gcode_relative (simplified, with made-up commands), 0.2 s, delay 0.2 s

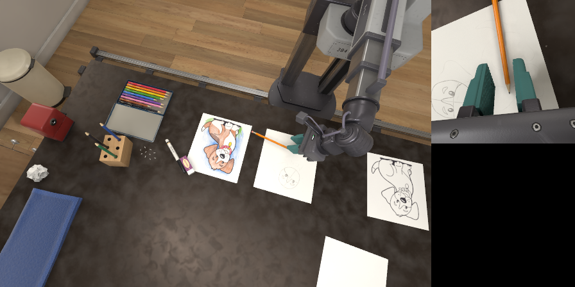R 584 -152 51, -9 -50 -86, -98 19 0, 25. Camera 881 -337 710, -33 -9 -94, -28 96 1

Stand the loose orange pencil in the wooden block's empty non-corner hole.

G91 G1 X0.1 Y0.0 Z-6.9
